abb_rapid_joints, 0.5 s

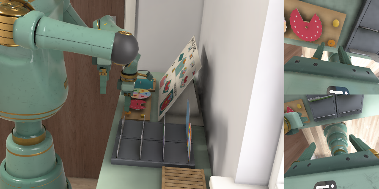R joints 87 9 -98 118 -133 104 -103, 285 17 221, 0 0 -100, 0 -100 0, 110. L joints 30 32 -53 106 80 -119 90, 370 169 58, -1 1 -100, -6 -100 -1, 44. Torso joints 418. Base. Camera 387 -1323 817, 2 90 -43, 100 0 5
T_ROB_R: MoveAbsJ [86.6,9.1,-97.5,117.8,-132.7,103.5,-102.8], vmax, fine, tool0;
T_ROB_R: g_MoveTo 110.0;
T_ROB_L: MoveAbsJ [30.0,31.8,-52.7,105.8,80.4,-119.3,89.9], vmax, fine, tool0;
T_ROB_L: g_MoveTo 44.0;
Set_torso [418.4];
Set_base [0.0,0.0,0.0];

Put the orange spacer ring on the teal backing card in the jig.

T_ROB_L: MoveAbsJ [29.0,31.1,-52.5,102.7,77.0,-115.5,85.9], vmax, fine, tool0;
T_ROB_L: g_MoveTo 38.0;
Set_base [0.3,0.0,0.0];
